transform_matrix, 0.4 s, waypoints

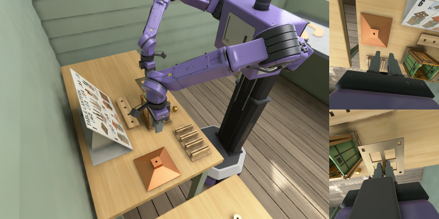R 512 -163 153, 1 0 -100, 16 -99 0, 12. L 579 244 222, 0 0 -100, 14 -99 0, 24. Base. Camera 708 697 806, -23 -66 -72, -95 31 2
right matrix: 0.987 0.158 0.005 0.512 0.158 -0.987 0.003 -0.163 0.006 -0.003 -1.000 0.153; gripper: 0.012
left matrix: 0.990 0.139 0.000 0.579 0.139 -0.990 0.001 0.244 0.000 -0.001 -1.000 0.222; gripper: 0.024
base: 0.000 0.000 0.000

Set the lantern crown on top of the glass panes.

right matrix: 0.990 0.138 -0.004 0.503 0.138 -0.990 0.005 -0.134 -0.004 -0.005 -1.000 0.243; gripper: 0.000
left matrix: 0.990 0.139 0.001 0.579 0.139 -0.990 0.001 0.244 0.001 -0.001 -1.000 0.222
